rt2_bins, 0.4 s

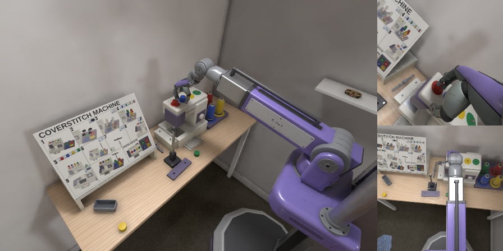R 720 12 331, -7 -1 -100, 100 3 -7, 43, tips 15 19 122, 24 77 123, 6 77 123, -9 31 78, -18 32 70. Base. Camera 203 705 921, 41 -63 -66, -79 -61 8

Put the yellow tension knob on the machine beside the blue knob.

0 112 200 116 129 126 128 135 128 128 128 128 128 128 128 128 128 128 128 128 128 128 128 128 128 128
